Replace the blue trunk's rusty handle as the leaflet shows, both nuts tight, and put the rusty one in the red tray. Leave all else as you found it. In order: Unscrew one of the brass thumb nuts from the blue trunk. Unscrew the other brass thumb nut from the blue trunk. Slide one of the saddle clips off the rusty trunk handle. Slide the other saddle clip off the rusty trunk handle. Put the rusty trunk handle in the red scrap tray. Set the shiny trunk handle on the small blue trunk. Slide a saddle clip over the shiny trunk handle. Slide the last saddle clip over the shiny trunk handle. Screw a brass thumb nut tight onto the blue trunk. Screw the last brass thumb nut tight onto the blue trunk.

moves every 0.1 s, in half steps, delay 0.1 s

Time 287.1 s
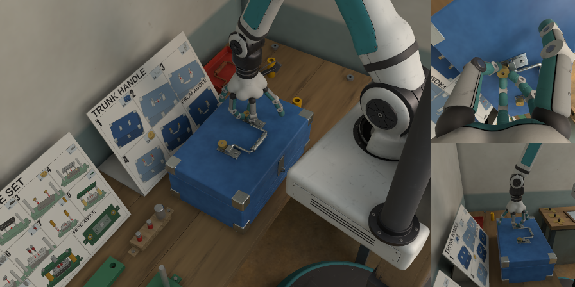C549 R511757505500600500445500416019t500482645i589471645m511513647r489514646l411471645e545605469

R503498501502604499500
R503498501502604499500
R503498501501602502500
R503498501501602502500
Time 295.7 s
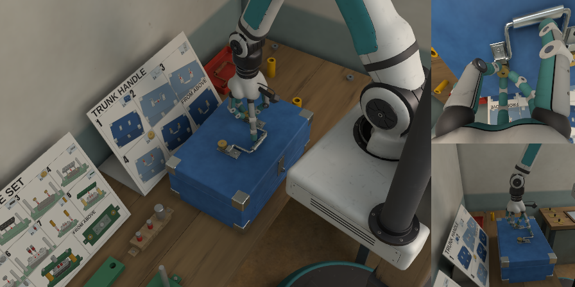C549 R511756505500600500407500538020t500483646i589470645m511514646r489515647l406469643e545605469

R503498501500602500500
R503498501500602500500l502501501
R503498501501604502500
R503498501501604502500
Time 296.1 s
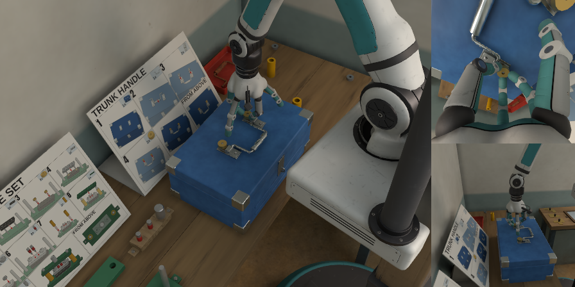C549 R511756505500600500460500592019t500483646i589471645m511514646r489514647l408470644e545604469

R503498501500602500500
R503498501500602500500r505494496l502500500
R503498501500602500500
R503498501500602500500
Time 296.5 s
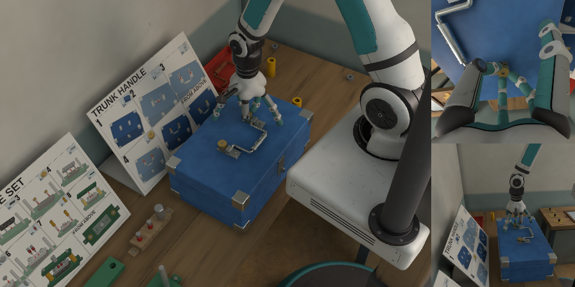C549 R511756505501600500536500593019t500483646i589471645m511514646r489513647l410471644e545605469

R503498501501602502500m494496496l501501501
R503498501503602501500
R503498501500602500500
R503498501500602500500
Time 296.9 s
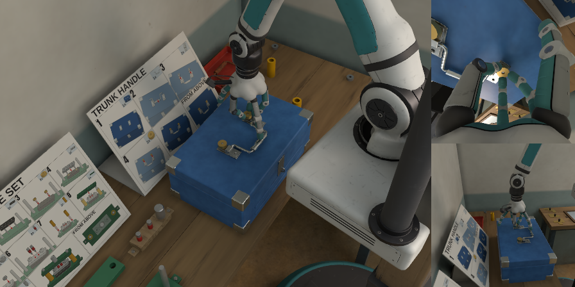C549 R511756505500600500591500542019t500483646i589471645m510514646r489514647l410471645e545605469

R503498501500604500500
R503498501501604502500
R503498501501602502500
R503498501500588500500m496496498r506494496
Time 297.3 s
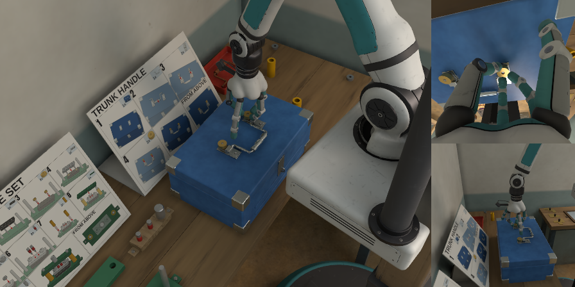C549 R511756505500600500594500467019t500483646i589471645m510514645r489514647l411471645e545604469

R503500501500552500500
hold
hold
R504496499t500507497r505494496
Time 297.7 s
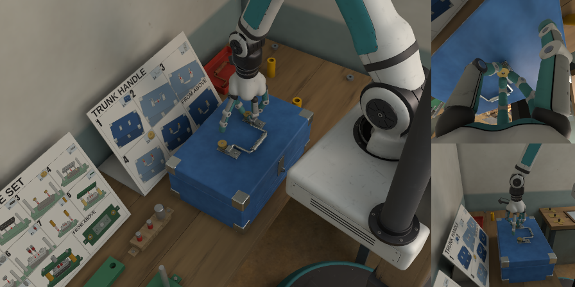C549 R511756505500600500584500446018t500483646i589471645m510514646r489514647l411471645e545604469

R504494499500492500500t500503498m498498499r502497498
R503494501500456500500t500499500m500501500r500501500
R502498499500418500500m501501500
R502500499500402500500t500497501m502502500r499503501
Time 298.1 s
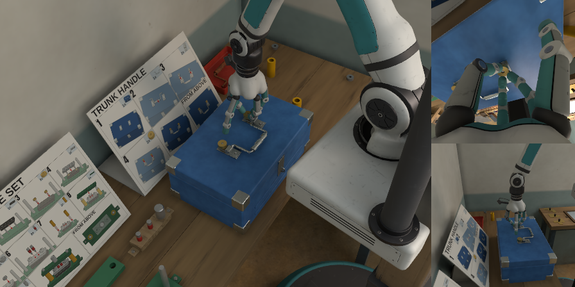C549 R511756505500600500597500475018t500484645i589471645m509514646r489514646l411471645e545604469

R503500501499398498500t500497500m502502500
R503498501500398500500t500497500m503502500r498502500
R503498501500398500500t500497500r498502500
R504498499500398500500i510497495m501502501l490497495
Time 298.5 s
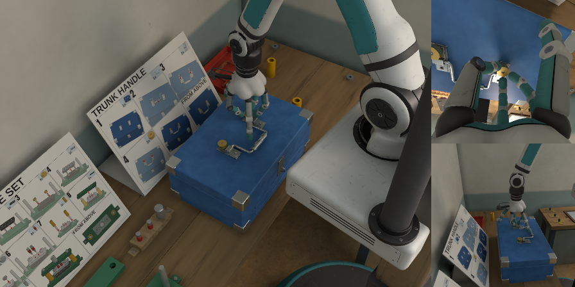C549 R511756505501600500587499549024t500480646i589471645m512516646r488516646l411471645e545604469

R502498499500398500500t500498501i513496492m501501501r499502500l487495492
R503498501500398500500i517495489r500501500l484494489
R503498501500396500500i515495489m500501500l486495489
R503500501497398499500i511496491l489496491
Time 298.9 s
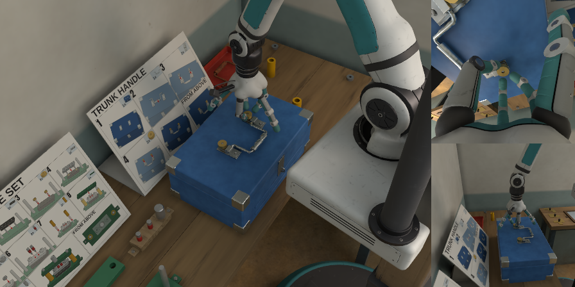C549 R511756505500600501527499596027t500478647i606466635m513517646r487518647l395466636e545604468

R502500499499398498500i507498494l493498494
R502498499500398500500l496499496
R502498499500398500500l497499498
R503498501500398500500
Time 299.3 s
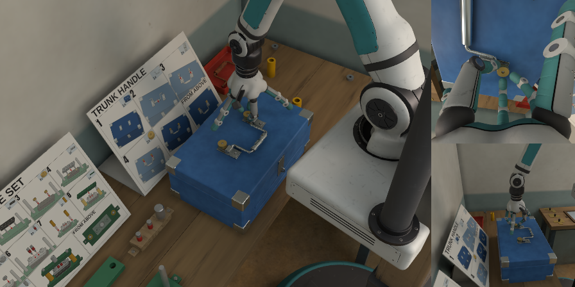C549 R511756505501600501452500588028t500478647i610465632m512518646r487518647l388464629e545604469

R503498501498398501500i504498496
R503498501498398501500
R503498501500398500500
R502498499500398500500
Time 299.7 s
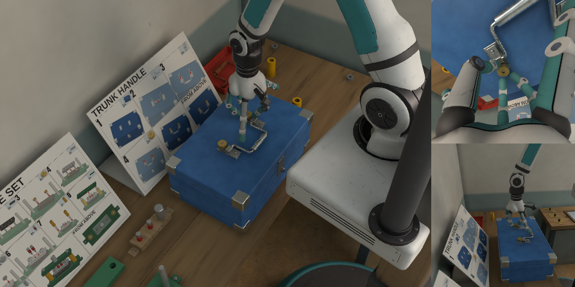C549 R511756505500600500405500530028t500478647i612463630m512518646r487518647l387463629e545604469

R502498499500398500500i501500499
R503500501500398500500
R503500501500398500500
R503498501500398500500
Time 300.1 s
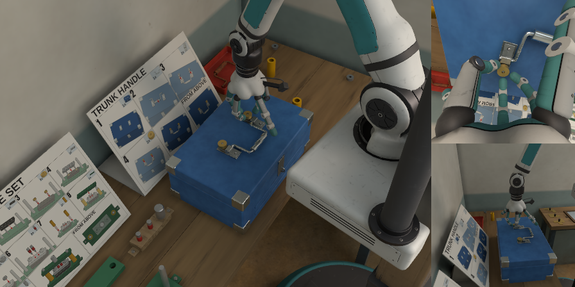C549 R511756505500600500411500455028t500478647i611464631m512518646r487518647l387463629e545604469

R503498498500398500500i502499498
R503498498500398500500
R502500499500396500500
R503500501500396500500i501500499
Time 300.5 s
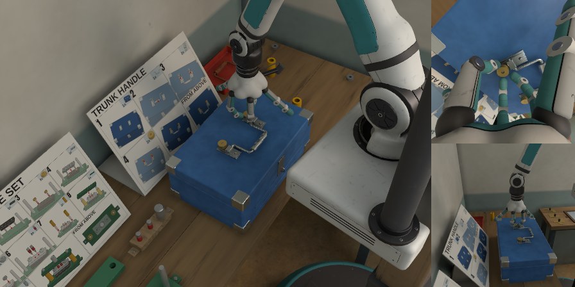C549 R511756505500600500468500405028t500478647i613463629m512518646r487518647l387463629e545604469

R503502501500398500500
R503502501500398500500
R503500501500408500500
R503500501500446500500i502499498
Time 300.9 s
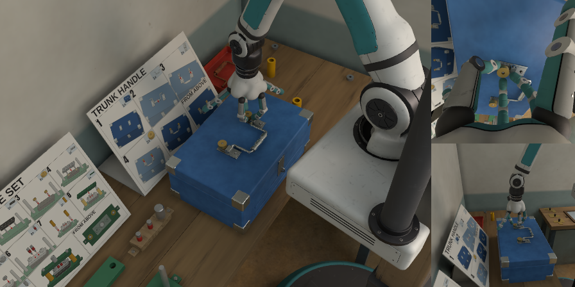C549 R511756505501600500541500409028t500478647i611464631m512518646r487518647l387463629e545604469

R503500498500482500500
hold
R503498501i501500499
Rt500502500m500499500r501499500
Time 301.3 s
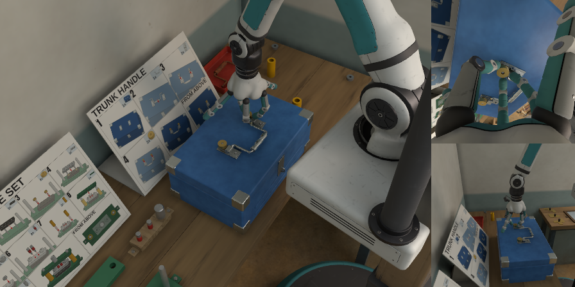C549 R511757505501600500549500413028t500478647i613463629m512518646r487518647l387463629e545605469

Rt500505500m498496500r503496500
Rt500505500
Rt500505500m498496500r503496500
Rt500500499m497496500r500500499
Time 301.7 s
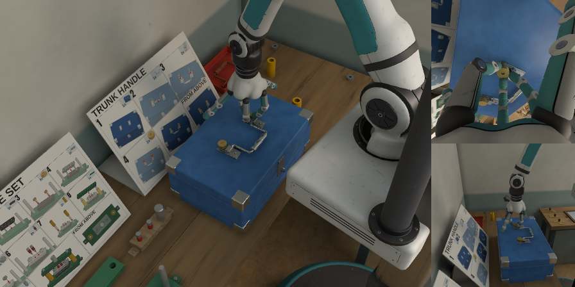C549 R511756505501600500548500412022t500481648i613463629m511515647r489516647l387463629e545605469

Rt500504498i499500501m499498499r502497498
Rt500508496i496501504m497496497r504494496l502501502
Rt500510495i494502505m497496496l506502505
R502498499500510500500t500507496i494502506m497496497l508503507
R502498499500546500500i494502505l508503506
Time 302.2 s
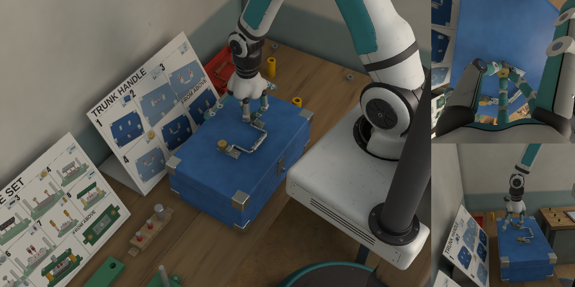C549 R511756505501600500546500411020t500483647i608465634m511515646r489516647l394465635e545605469

R502498499501584502500t500506497i494502505l504501503
R502498499501600502500t500507497i494502505r502493497l502501501
R503496501500602500500t500508496i494502504m496496497r502492496
R503498501500602500500t500509496m495496497r502491496l499500499
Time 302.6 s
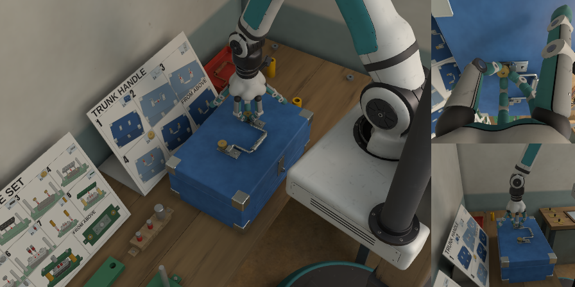C549 R511756505501600500479500402019t500483646i601467639m511514646r490516646l402468641e545604469

R502498499501602502500
R502498499501602502500i496501502l497499498
R503500501500604500500i495502503
R503502501500604500500t500503498i496501502m498499499r501498499l495498496
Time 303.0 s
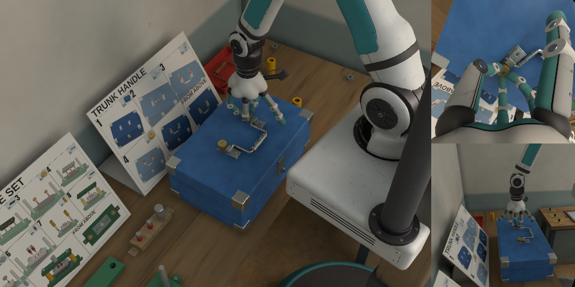C549 R511756505500600501416500445013t500487644i597469641m510513645r490511645l403469642e545604469

R502502499500602500500i499500501m499499500r502499500l494498495
R503502501500602500500t500501500i501500499r503499499l494498495
R504502499500602500500t500500501r502500500
R504504499500602500500i502499498l493498495
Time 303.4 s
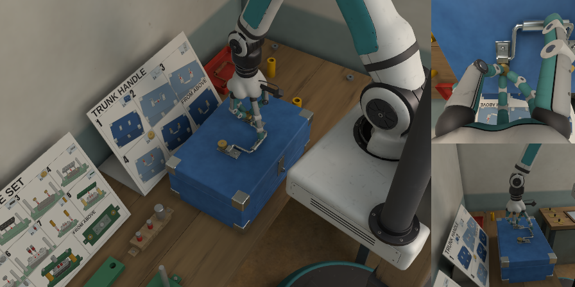C549 R511756505501600500402501519012t500488644i595469642m510512645r491511645l402468641e545604469

R503504498500602500500t500501499i502499499m498499499r502499499l494498496
R502504499501602502500t500502499i499500500m497498499r502498499l496498497
R502504499501602502500t500503498i497501502m497497498r503497498l499499499
R502504499500602500500i495502503l501500501
